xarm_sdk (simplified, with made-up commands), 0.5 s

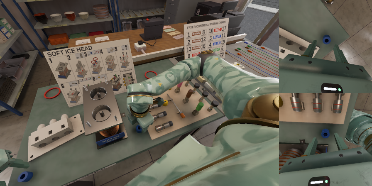R 319 -152 60, 0 0 -100, -100 -6 0, 57. L 401 305 63, 1 -1 -100, -32 95 -1, 57. Base. Camera 149 -41 518, 54 -35 -76, -54 -84 0
right.set_servo_cartesian([319.4, -151.7, 59.7, -179.8, 0.1, -86.3])
right.set_gripper_position(441)
left.set_servo_cartesian([400.6, 305.1, 62.8, -179.5, 0.6, -161.3])
left.set_gripper_position(442)
base.move(0.0, 0.0, 0.0)

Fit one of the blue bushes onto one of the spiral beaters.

right.set_servo_cartesian([319.6, -152.2, 59.5, -179.8, 0.1, -86.3])
left.set_servo_cartesian([398.8, 313.0, 57.7, -179.7, 0.5, -161.2])
base.move(0.0, -0.1, 0.0)
